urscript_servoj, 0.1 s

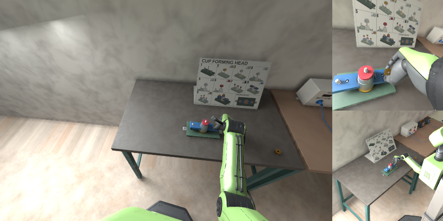R joints 18 0 81 -58 31, 615 -144 70, 13 30 -95, 91 -41 0, 9, tips 11 31 123, 17 64 126, 7 45 62, -10 44 55. Torso joints 803. Base. Camera 123 19 752, 60 15 -78, 25 -97 0
servoj([0.3145, 0.0080, 1.4199, -1.0200, 0.5328])
rq_move(232)
set_thumb([0.011, 0.031, 0.123])
set_index([0.017, 0.064, 0.126])
set_middle([0.007, 0.045, 0.062])
set_ring([-0.010, 0.044, 0.055])
set_torso([0.803])
set_base([0.000, 0.000, 0.0000])

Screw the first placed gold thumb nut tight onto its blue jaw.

servoj([0.3000, 0.0176, 1.4457, -1.0259, 0.5536])
rq_move(255)
set_thumb([0.027, 0.071, 0.102])
set_index([0.024, 0.023, 0.102])
set_base([0.000, 0.000, 0.0007])
